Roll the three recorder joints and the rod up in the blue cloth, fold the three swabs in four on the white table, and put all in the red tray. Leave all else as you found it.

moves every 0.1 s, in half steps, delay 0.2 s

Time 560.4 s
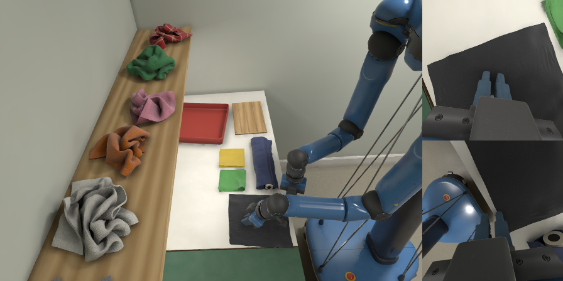C543 R559775443495599487405499530012e626724498 L512773421455585528553500585012e618723400

R502500499
hold
L500500500
R500498500
R500490500 L500492500
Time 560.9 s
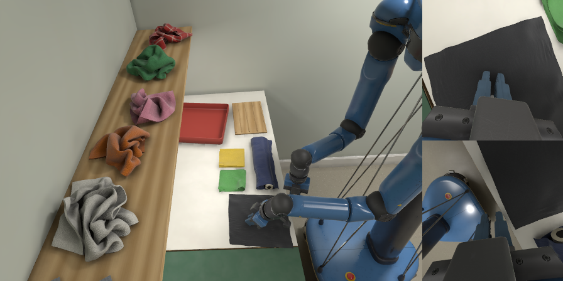C543 R562775443496599487404500530012e628724499 L514774421455585528553500585012e620723400

R500482500 L500486500
R500478500 L500480500
R501478502501500502503 L502478499498502501503
R501484502502498506500 L503478497493512504500
R502490501501494512504 L507482496486524508504
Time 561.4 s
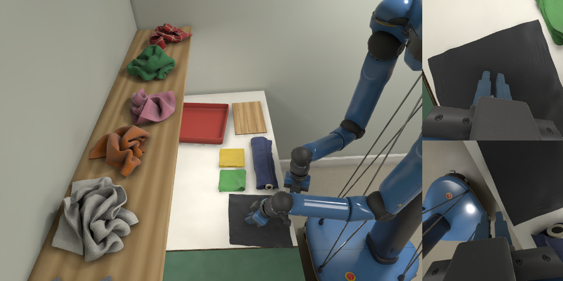C543 R561771443495599487405499530012e627724498 L514770421455585528553500585012e620723400

R502492499503494516500 L510482493483528511500
R502494501503494516503 L516482489483528511503
R503496503503494516500 L523484485484528509500
R504496505501494516500 L528484483484530509500
R504496505501494516500 L530484481483530511500
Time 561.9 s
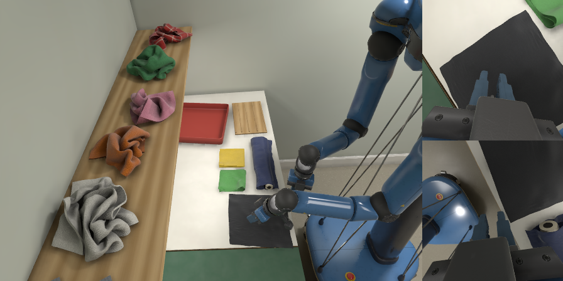C543 R562768443484598489404487525018e631725501 L517765418454585527570516570019e623724400

R502494506503494516504 L534486480483528511504
R504496507503494516500 L537486479482528509500
R504496507503494516500 L537486477482528509500
R504496507503494516500 L539488476484528509500
R504496507503494516505 L539490478484528509505
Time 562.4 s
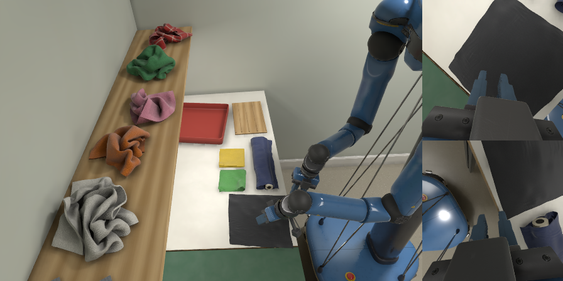C543 R563767445469595489406472519022e637725506 L526761413453584526584533543023e632725399

R504498507503494516500 L540490480483528511500
R506498507500494515500 L541492482483530511500
R504496507500494515500 L539496482482530509500
R504496507503494516504 L537498485484526509504
R504498507503494516500 L537502485488514510500
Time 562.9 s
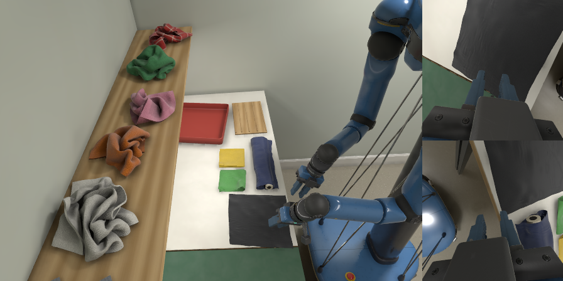C543 R564766447456589489410458513027e642725511 L538758407452584525588547513028e643725399

R504498507503494516500 L538504487493502511500
R504498505503494516500 L545506489495498512500
R504498505501494516504 L549510488497496511503
R504498505501494516500 L549514488497496509500
R504498505503494516500 L549516488495496510500
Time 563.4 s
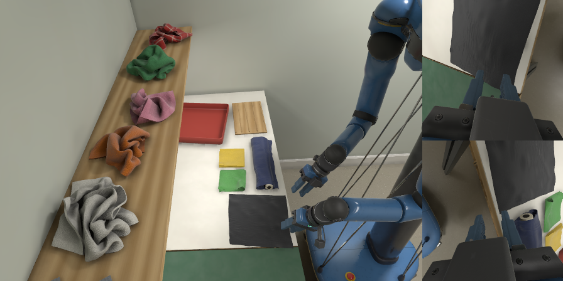C543 R565766448444582488417444507035e647724518 L549759403445581522583556501035e657724402

R504500505503496516500 L549518488495496510500
R501500504503494516505 L545516491497496511503
R501500502503494516500 L539514493497496511500
R501500502502494514500 L533512492495498510500
R502500499500496508500 L524510495495498510500
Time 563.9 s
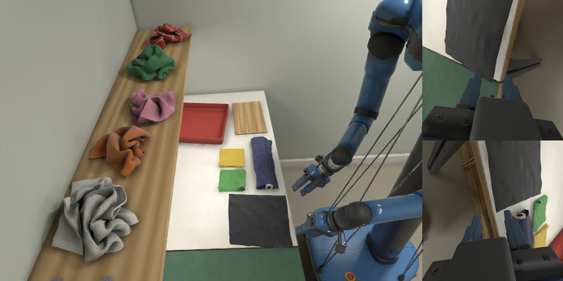C543 R566766450431571486428431500040e650723525 L563764400436575517576565502038e678717408

L514508498497496509500
L508504498
L502500499499500502503
hold
L500500500
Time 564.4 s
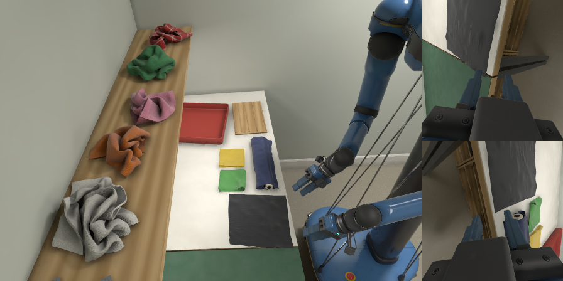C543 R566766450429569485431428499040e650723526 L567766399431571513572569501038e684714410

hold
L500500500500500500503
hold
hold
R487498498502502499500 L486498502498498501500
R471498492504504499500 L468498505496496499500
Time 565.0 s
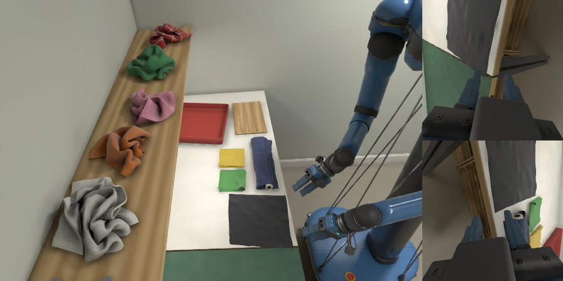C543 R566766450429569485430428499040e650723526 L567766399431571513572570501041e684714410

R454500486503504497500 L446500508496496499500
R441500482503504497500 L430502510498496499500
R432500481506504498500 L422500511498496499500
R430500483506504498500 L422500511496496499500
R440500486503504497500 L432498510496496501500
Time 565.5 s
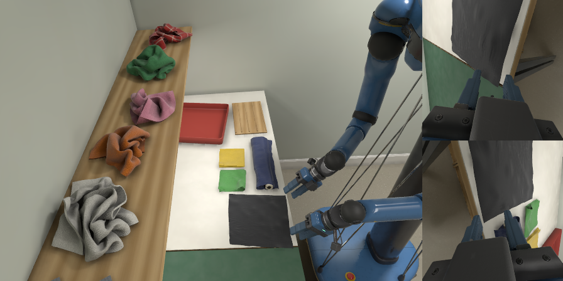C543 R554766447430570489429429499040e646725517 L554766401431572509572569501041e676718402

R453500491503504497500 L448498507496496501500
R469504494502502499500 L466504504
R480510497 L480510502
R487514500 L487514500
R492514500 L491516498
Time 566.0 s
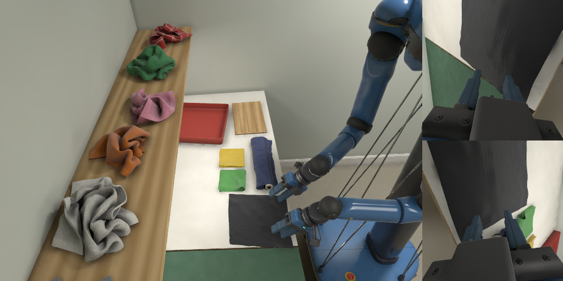C543 R541767444431572494428431499040e637725506 L538767403430572504572570501041e660723399

R496514501 L496514499
R500510500 L500510500
R500506500 L500508500
R500506500 L502506499
R500506500
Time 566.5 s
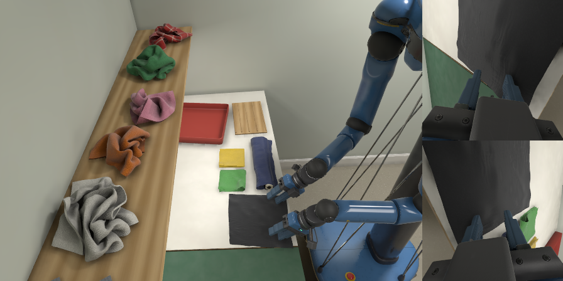C543 R539770444431572494428430499040e636725505 L537770403430571504572570501040e658724399

L500506500
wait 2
R505506503 L507506502
R512506505 L516506504
R519506509 L525506507
R524506512 L534506511
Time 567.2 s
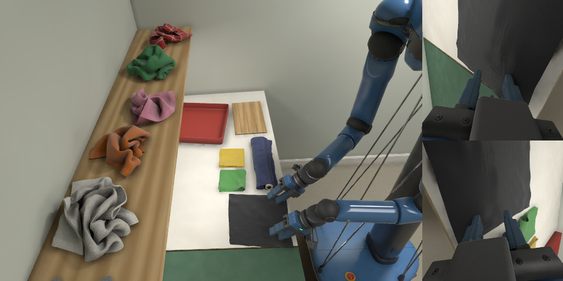C543 R540770444430572494428430499039e636725505 L538770403430571504571570501040e658724399

R526506511 L539506511
R526506511 L536506510
R522506510 L529506508
R515506508 L520506505
R507506504 L511506503
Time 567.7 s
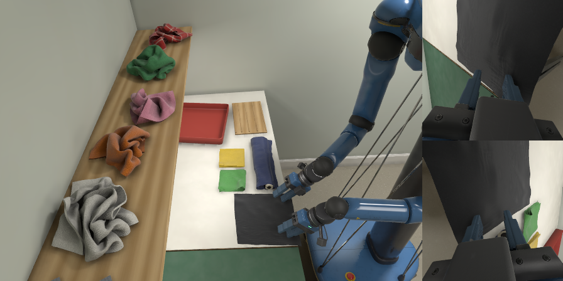C543 R547770447430571493428430499039e641725510 L547770405430571504571570501040e667721397

hold
hold
hold
R502498501 L504498499
R504490501 L504490501
R504482501 L504482501
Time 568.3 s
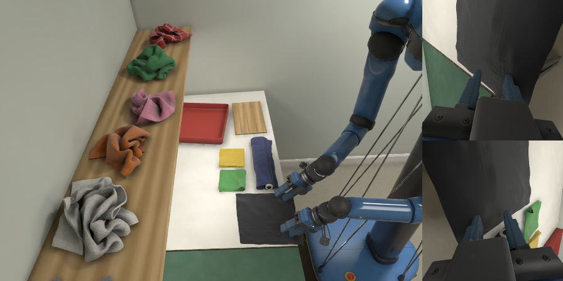C543 R547770447430571494428430499039e641725510 L548770406430571504571570501040e668721397

R509478502 L508478500
R520482505498498501500 L521482494502502501500
R534490509496496501505 L536490487504504501504
R548494515494496502500 L548494480504506501500
R556494521494494502508 L557496475504506501507
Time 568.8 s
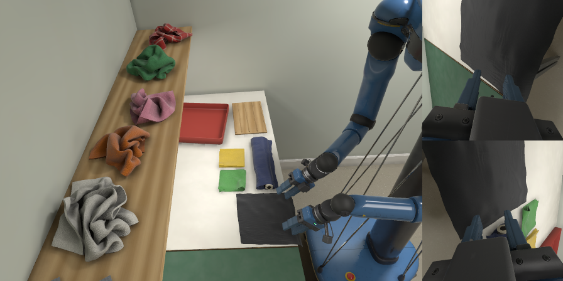C543 R550766448431572493428431499040e643725512 L551766405430571505572570501041e671720397

R549496519494494502500 L550498479505506503500
R535500513494496502504 L537500483505504503506
R517508508 L517508489
R503516503498498501504 L505516494502502499504
R499528502 L499526496
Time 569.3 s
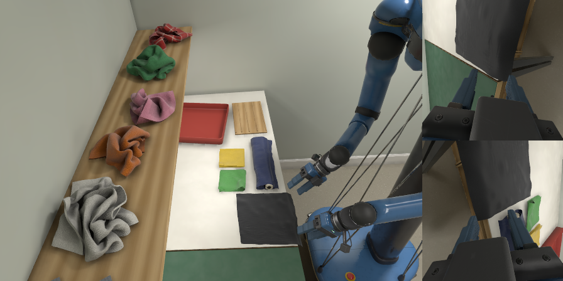C543 R563765452430570486429429499052e651723524 L564765400430570512571571501052e683715407

R498532501500500500504 L498532499500500500504
R498532501 L498532501
R498528501 L498528501
R496522501 L496522499
R492516500 L493518498
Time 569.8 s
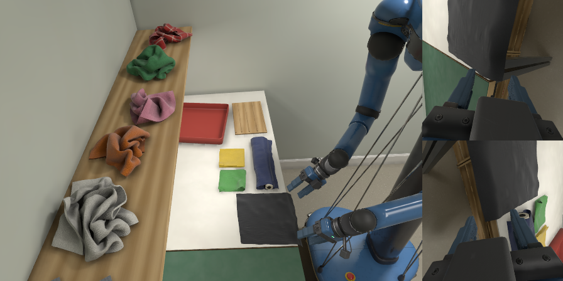C543 R563772452430570485429429499060e652723525 L564772399430570513571571501060e681715409

R489512499 L487512500
R485508498 L484508501
R477504500 L479504500
R473498500 L473498500
R473496500 L473496500
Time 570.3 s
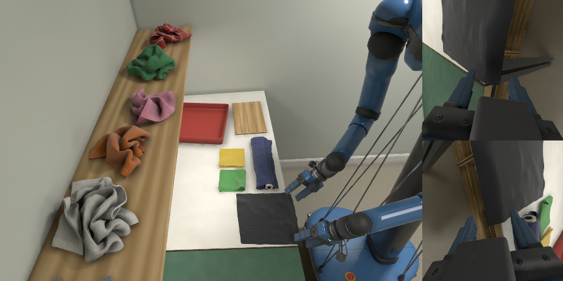C543 R560776452430570485429429499060e651723523 L561777399430570513571571501060e678717407

R477494500 L477494499
R485486500 L487486500
R496480499 L496478499
R500478500 L500476500
R502478499500500500485 L500480500500500500485
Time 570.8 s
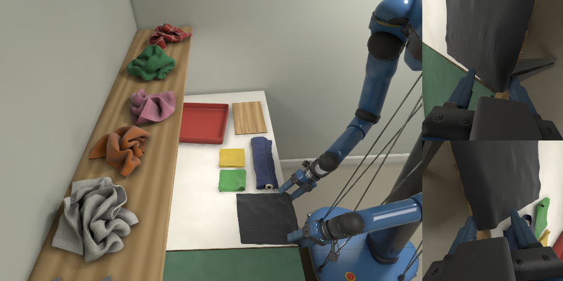C543 R554775452430570485429429499060e650724519 L555775399430570513571571501060e673719405

R504490501 L502490501
R506500500500500500470 L506500500500500500470
R509506502 L511506501
R513506500500500500474 L513508500500500500478
R512506499 L513506500
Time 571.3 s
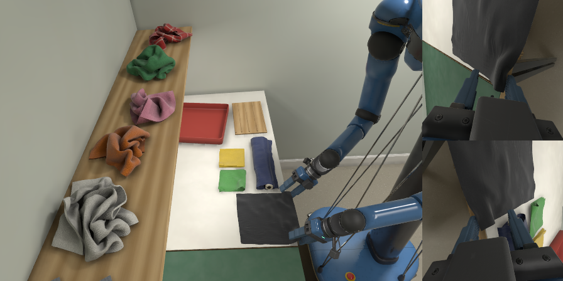C543 R555771452430570485429429499038e650724520 L556771399430570513571571501033e675718406

R510506499500500500490 L510506499500500500491
R509506502 L508506500
R508504500500500500492 L508506500500500500494
R508506500 L508504500500500500494
R506506500 L506504500500500500495
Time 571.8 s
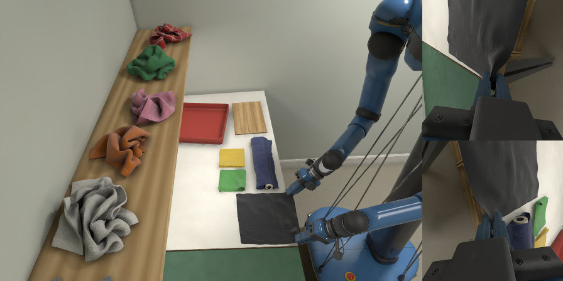C543 R558773452430570485429429499008e651724521 L558773399430570513571571501012e677718407

L504504501500500500495
L502502499500500500495
L500500500
R500500500
hold
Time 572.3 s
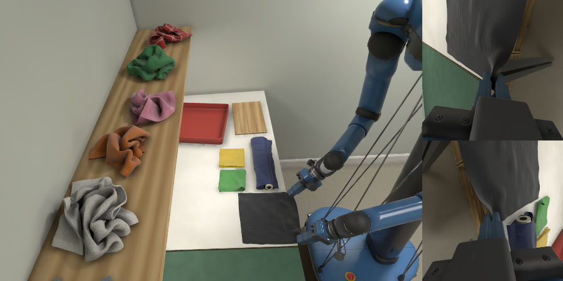C543 R559774452430570485429429499002e651723522 L560774399430570513571571501010e678717407

hold
L498498501500500500510
L496498499500500500516
L496498499
L496500499
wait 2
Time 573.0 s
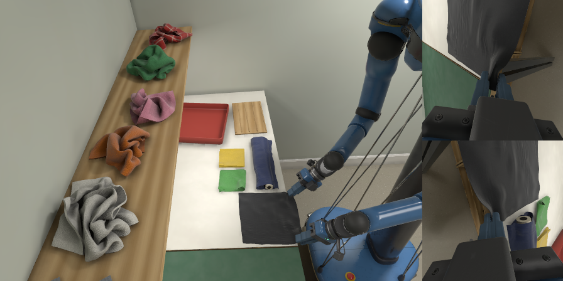C543 R559774452430570485429429499002e651723522 L559774399430570513571571501024e677717407

L500500500
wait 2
L506500500
L511500501
L515500502
L515500500
L506498500
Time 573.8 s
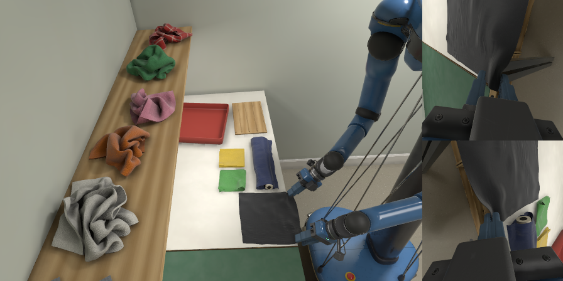C543 R559774452430570485429429499002e651723522 L560774399430570513571571501026e678717407

L498496501
L496494501
L498494499
L498496501
hold
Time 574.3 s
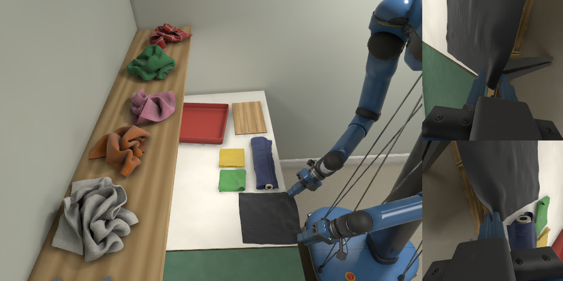C543 R559774452430570485429429499002e651723522 L561773399430570513571571501026e679716408

L500498500
hold
hold
L500504500500500506503
L500508500500500513507
L502512499500500513500
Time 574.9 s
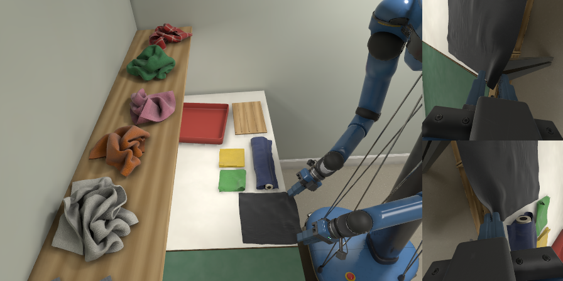C543 R559774452430570485429429499002e651723522 L561773399430570513571571501026e679716408

L502512499500500513504
L502512499500500515500
L499510498500498513500
L491504498500498508500
L484500501
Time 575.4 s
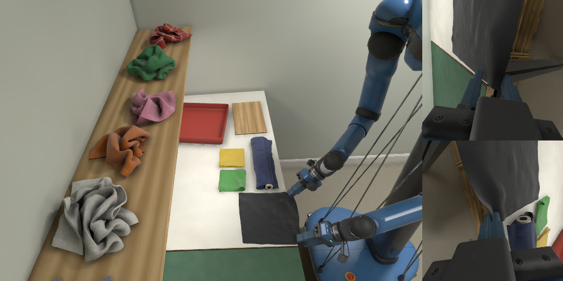C543 R559774452430570485429429499002e651723522 L561776399422561513561579501036e681715409

L487490500
L496484499
L499478498
L500476500499500498497
L501478502
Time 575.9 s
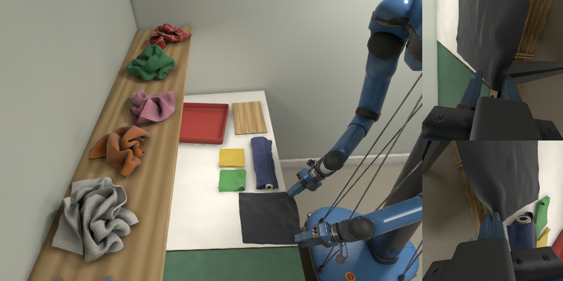C543 R559774452430570485429429499002e651723522 L559775398419558513558581501036e680716409

L502482499500500500494
L502486499
L504488501500500500497
L504490501
L502494499
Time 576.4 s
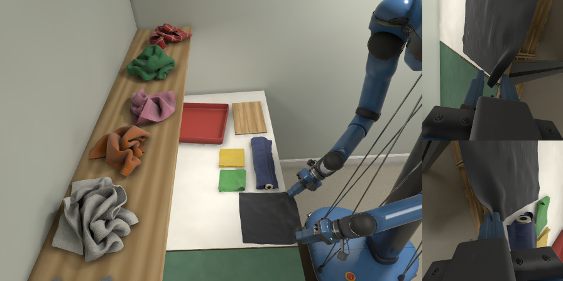C543 R559774452430570485429429499002e651723522 L559769398420558512559581501030e682715409

L502496499
hold
hold
hold
L502504501501500502489
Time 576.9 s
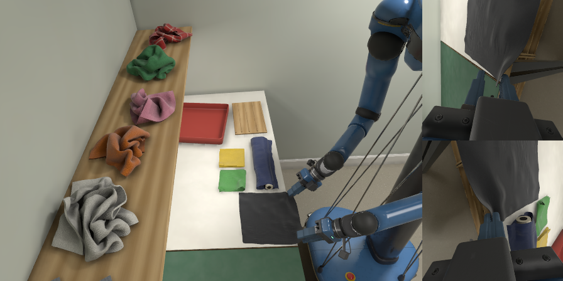C543 R559774452430570485429429499002e651723522 L560768398420559512559581501029e682715410

L504506501500500500480
L506508500
L506510500500500500471
L506510500
L506504500
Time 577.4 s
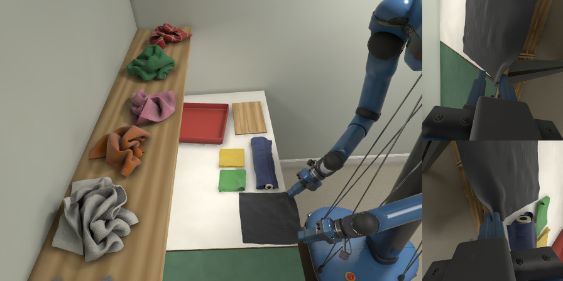C543 R559774452430570485429429499002e651723522 L561769399420558513559581501018e683714410

hold
L500500500
hold
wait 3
R498494501501500498500 L498496501500500492500
R498486501503502495500 L494492500500500485500
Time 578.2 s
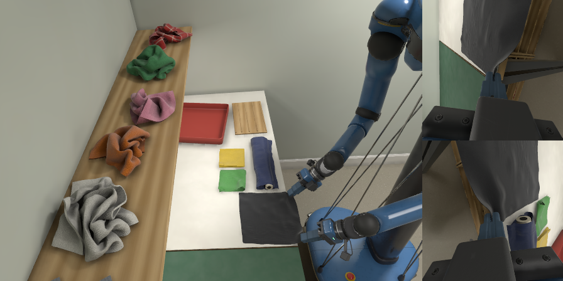C543 R559774452430570485429429499002e651723522 L562770399420558513559581501002e683714410

R496476499 L487488500499500482500
R492472500503502495500 L485486500499500482500
R490470501503502495500 L484484501499498482500
R490470501503502495500 L484482501501498481500
R488472501502502491500 L482480501501500481500
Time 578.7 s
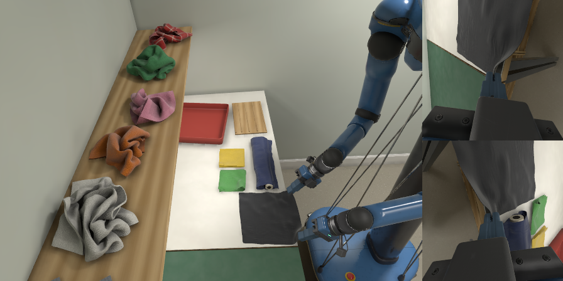C543 R557768452433573488426432499002e650724520 L559767399430570511571570501002e678717406

R484476501500502485500 L482480501499500482500
R479478500501500481500 L479478500499500482500
R477478500501500481500 L477478500501500481500
R475478501501500481500 L475478501501500481500
R473480502501500481500 L473478502501500483500
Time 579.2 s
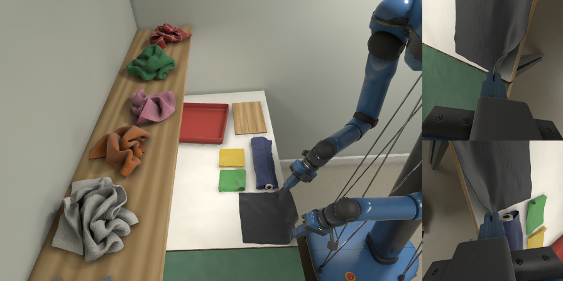C543 R553761453442581488419442499002e646725514 L554762399442581511581558501002e669721403

R471484502501500483500 L471482502501500483500
R471490502501500483500 L471488502501500481500
R470492503501500481500 L471492502500500479500
R469494501500500479500 L470496503500500479500
R467496501500500479500 L468496503500500479500
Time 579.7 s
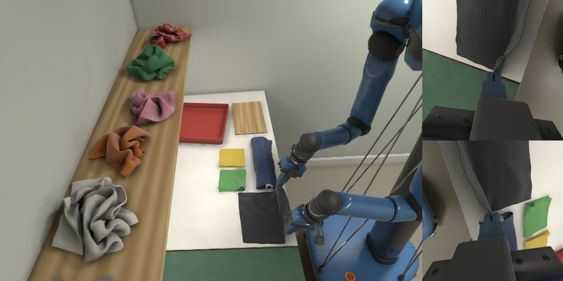C543 R546757453457590489410457499002e636725505 L546757399457589511590543502002e651725400

R465496502500500479500 L465496502500500479500
R465496502500502479500 L465496502501502481500
R465496502503500480500 L465498502501500481500
R467498501503500480500 L465498502500500479500
R467500501500500479500 L466498504500500479500
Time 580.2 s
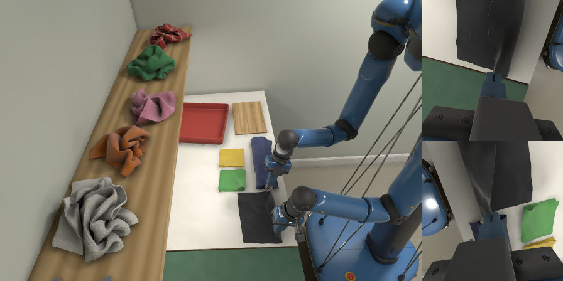C543 R535756454478597489403477499002e616722496 L536757400477597512597523501002e625724398

R465504502499500482500 L466504504501500481500
R465512502499500484500 L465512502501500483500
R465520502501500483500 L465518502502500485500
R467524501502500485500 L468524503499500484500
R473520502500500485500 L473522502499500484500
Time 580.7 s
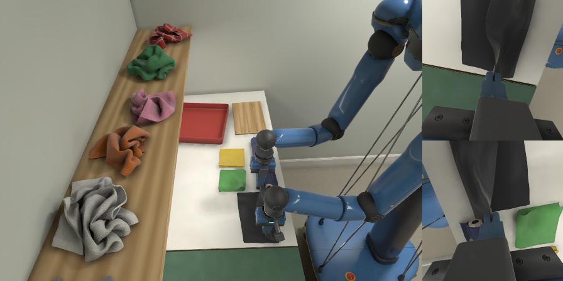C543 R526758454494599489400494498002e604717492 L527758401493599512600507501002e610720398

R482514501500500485500 L482516501500500485500
R492508500 L492506500
R498502501499500498500
R502498501 L502498499500500500500
L502500499
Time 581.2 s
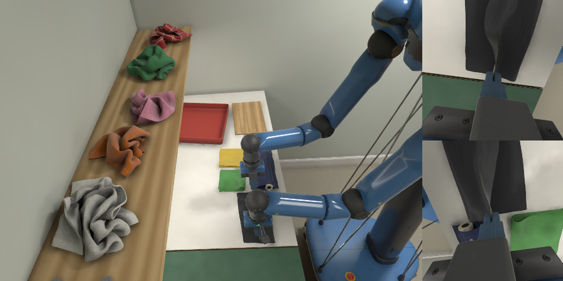C543 R521763455505599490400505498002e592711489 L522763401505599512600495501002e598715398

hold
hold
R496506499501500496500 L496504499501500496500
R490510501502500491500 L492508500502500491500
R482514501499500490500 L484514501500500492500
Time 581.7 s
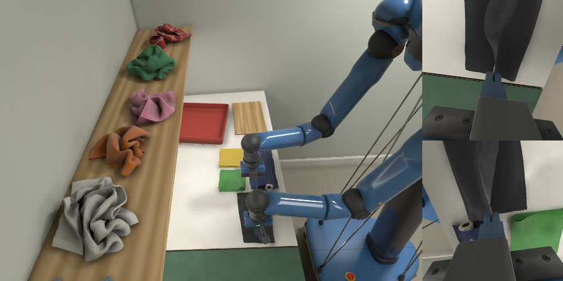C543 R521763455506599489400505498002e593711489 L522763401505599512600495501002e598715397

R477520500500500492500 L477520500500500492500
R477522500500500492500 L477522500500500492500
R478520502500500492500 L479522500500500492500
R480518502500500494500 L481520499500500494500
R482518501501500496500 L484518501501500496500
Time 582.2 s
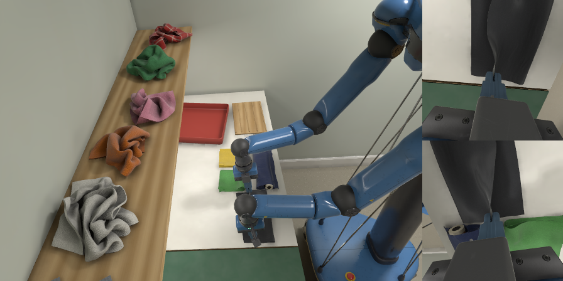C543 R516768455515598489401515498002e584704488 L517768401514598512599486501002e589710397

R485516500501500496500 L485514500501500496500
R490510501 L489510499499500496500
R496504499499500498500 L494506500
hold
R500498500
